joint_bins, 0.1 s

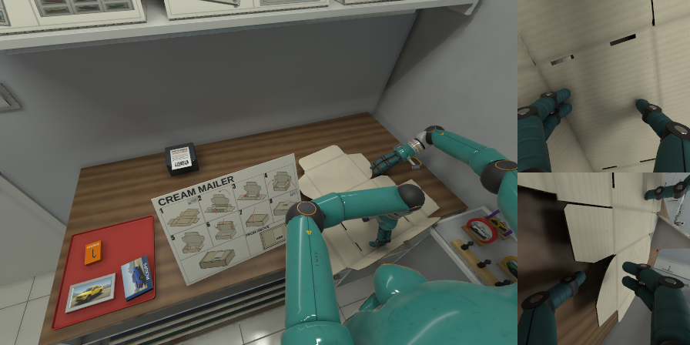R joints 77 58 -87 33 -21 86 56, 566 -343 887, 2 78 -63, -20 62 76, 52, tips 0 -35 145, 12 34 147, -12 34 147. L joints 93 2 -75 82 -112 90 89, 360 -176 864, 15 -1 -99, 98 -16 15, 93, tips 0 55 146, 12 -55 146, -12 -54 146. Torso joints 469. Base. Camera 105 315 1605, 62 -20 -76, -29 -96 1

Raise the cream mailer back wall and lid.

124 123 133 121 134 133 125 106 128 128 128 128 128 128 128 128 128 128 128 128 128 128 128 128 188 128 128 128 128 128 128 128 128 128 128 128 128 128
